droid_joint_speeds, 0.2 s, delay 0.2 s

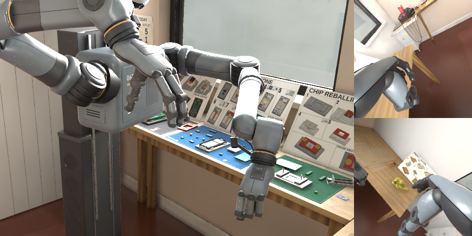R joints 51 132 -31 118 121 -62 18, 464 -421 439, 1 0 -100, 100 0 1, 96, tips 17 -13 122, 29 106 123, 6 107 125, -18 107 121. L joints 87 24 -86 79 101 -40 -14, 572 -163 114, 1 0 -100, -16 99 0, 3, tips 17 -32 107, 25 -61 109, 6 -43 75, -13 -40 67. Torso joints 644. Base. Camera 874 -1014 667, -49 81 -32, 85 53 3

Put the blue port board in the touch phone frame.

[0.02, 0.04, -0.01, 0.03, 0.02, 0.00, 0.00, 0.00, 0.000, 0.000, 0.000, 0.000, 0.000, 0.000, 0.000, 0.000, 0.000, 0.000, 0.000, 0.000, -0.04, 0.32, -0.09, 0.24, -0.17, 0.13, 0.30, 0.89, 0.000, 0.034, 0.000, 0.006, -0.037, 0.000, 0.000, 0.000, 0.000, 0.000, 0.000, 0.000, 0.000, 0.000, 0.000, 0.00]
